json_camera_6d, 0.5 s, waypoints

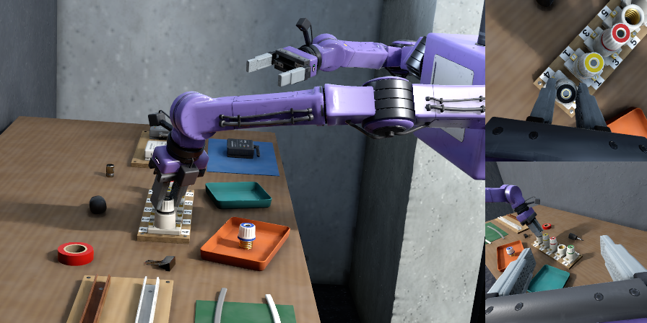R 56 -206 1869, -73 30 -61, -68 -38 63, 94. L -147 72 1549, -31 73 60, 82 -11 56, 30. Camera 1412, 7 -95 -29
{"right": {"position": [0.056, -0.206, 1.869], "rotation": [0.043, -0.875, -0.483, -0.682, -0.379, 0.626], "gripper": 0.094}, "left": {"position": [-0.147, 0.072, 1.549], "rotation": [-0.475, -0.669, 0.571, 0.824, -0.110, 0.556], "gripper": 0.030}}

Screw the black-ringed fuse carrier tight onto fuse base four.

{"right": {"position": [0.056, -0.206, 1.869], "rotation": [0.043, -0.874, -0.483, -0.682, -0.379, 0.625], "gripper": 0.094}, "left": {"position": [-0.147, 0.073, 1.550], "rotation": [-0.468, -0.670, 0.577, 0.829, -0.107, 0.548], "gripper": 0.045}}
